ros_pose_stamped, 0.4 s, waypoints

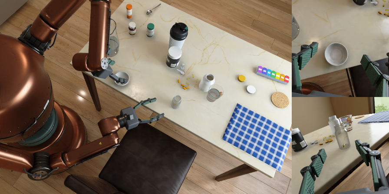R 644 352 50, 57 82 -11, 82 -57 -2, 80. L 390 395 121, 25 52 -82, 90 -44 0, 112. Camera 781 -117 1209, -17 39 -91, 86 50 6
right_pose: {position: {x: 0.6438, y: 0.3518, z: 0.0500}, orientation: {x: -0.663, y: -0.341, z: -0.588, w: 0.314}}
right_gripper: {position: 0.0796}
left_pose: {position: {x: 0.3905, y: 0.3952, z: 0.1214}, orientation: {x: -0.808, y: -0.505, z: -0.257, w: 0.163}}
left_gripper: {position: 0.1120}

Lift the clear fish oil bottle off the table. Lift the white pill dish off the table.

right_pose: {position: {x: 0.6656, y: 0.3682, z: 0.0515}, orientation: {x: -0.657, y: -0.334, z: -0.602, w: 0.308}}
left_pose: {position: {x: 0.3853, y: 0.3910, z: 0.0970}, orientation: {x: -0.806, y: -0.513, z: -0.247, w: 0.161}}
